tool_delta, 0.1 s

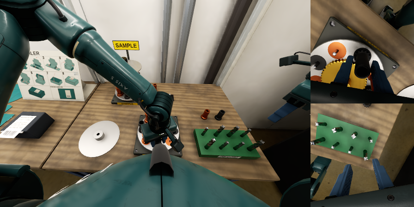R 380 253 196, 0 100 0, 88 0 47, 40. L 12 406 177, 0 100 -1, -94 0 -35, 36. Base. Camera 487, 0 72 69, 100 0 0

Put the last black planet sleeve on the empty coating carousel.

R506502505 L501500493500500500505
